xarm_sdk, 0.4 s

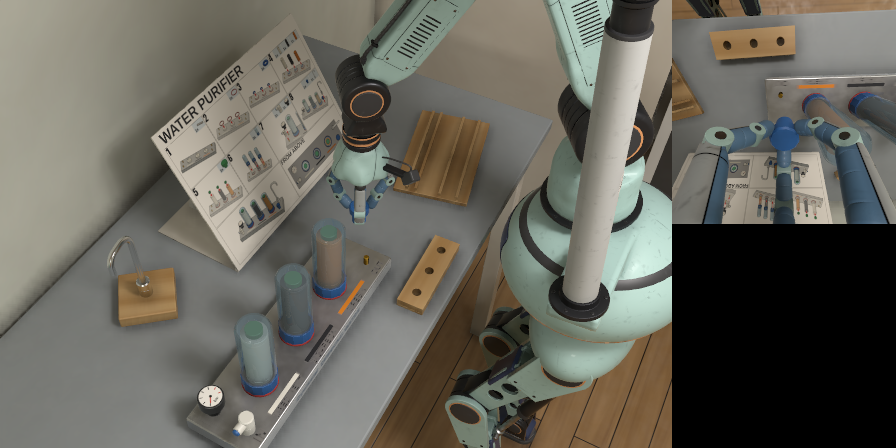R 297 206 181, 0 1 -100, 53 85 0, 27, tips 0 -21 145, 19 11 146, -19 11 146. Base. Camera -135 1033 1189, 33 -57 -75, -87 -50 0
arm.set_servo_cartesian([296.6, 206.4, 181.1, 179.9, -0.3, 147.9])
arm.set_gripper_position(163)
arm.move_thumb(0.0, -21.0, 145.4)
arm.move_index(19.0, 10.7, 145.5)
arm.move_middle(-19.2, 11.1, 145.7)
base.move(0.0, 0.0, 0.0)

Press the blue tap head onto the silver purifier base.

arm.set_servo_cartesian([286.1, 201.9, 125.5, 179.8, -0.3, 158.7])
arm.set_gripper_position(76)
arm.move_thumb(0.0, -2.2, 136.4)
arm.move_index(-4.4, -2.0, 132.0)
arm.move_middle(4.2, -2.9, 131.3)
base.move(0.0, 0.2, 0.0)
